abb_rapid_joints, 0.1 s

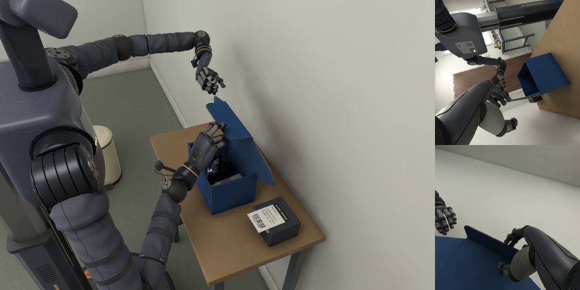R joints 8 28 -51 118 -99 -34 113, 481 -8 1066, 89 42 -19, 17 8 98, 42, tips 15 22 124, 23 80 124, 6 80 124, -10 41 62, -22 40 56. L joints 68 51 -67 59 143 -93 -166, 583 261 1063, 45 -76 -47, 86 50 0, 36, tips 15 -21 124, 21 -72 125, 4 -72 125, -13 -73 121, -28 -75 109. Torso joints 761. Base. Camera 170 -749 1738, 28 70 -66, 93 -38 0
T_ROB_R: MoveAbsJ [7.5,28.0,-50.8,118.3,-98.7,-33.8,112.5], vmax, fine, tool0;
T_ROB_R: g_MoveTo 42.4;
T_ROB_R: Set_thumb [15.5,22.2,123.9];
T_ROB_R: Set_index [23.5,79.5,124.2];
T_ROB_R: Set_middle [5.8,79.6,124.1];
T_ROB_R: Set_ring [-10.2,40.9,62.4];
T_ROB_R: Set_little [-21.6,39.6,55.8];
T_ROB_L: MoveAbsJ [68.0,50.7,-66.9,59.1,143.2,-93.1,-166.1], vmax, fine, tool0;
T_ROB_L: g_MoveTo 36.2;
T_ROB_L: Set_thumb [15.2,-21.2,124.4];
T_ROB_L: Set_index [21.3,-72.3,125.4];
T_ROB_L: Set_middle [4.4,-72.4,124.8];
T_ROB_L: Set_ring [-12.6,-72.8,121.1];
T_ROB_L: Set_little [-27.7,-74.9,109.5];
Set_torso [760.9];
Set_base [0.0,0.0,0.0];

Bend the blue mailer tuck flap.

T_ROB_R: MoveAbsJ [9.0,35.5,-46.7,123.0,-86.6,-22.6,100.1], vmax, fine, tool0;
T_ROB_R: g_MoveTo 39.3;
T_ROB_R: Set_thumb [15.6,21.5,123.9];
T_ROB_R: Set_index [22.5,76.5,124.2];
T_ROB_R: Set_middle [6.8,73.6,125.1];
T_ROB_R: Set_ring [-10.2,40.9,64.4];
T_ROB_R: Set_little [-20.6,38.6,58.8];
T_ROB_L: MoveAbsJ [68.0,50.7,-66.9,59.2,143.2,-93.0,-166.1], vmax, fine, tool0;
T_ROB_L: g_MoveTo 36.1;
T_ROB_L: Set_thumb [15.3,-21.7,124.6];
T_ROB_L: Set_index [21.4,-72.4,125.4];
T_ROB_L: Set_middle [4.4,-72.5,124.6];
T_ROB_L: Set_ring [-12.7,-72.6,121.1];
T_ROB_L: Set_little [-27.6,-74.7,109.4];
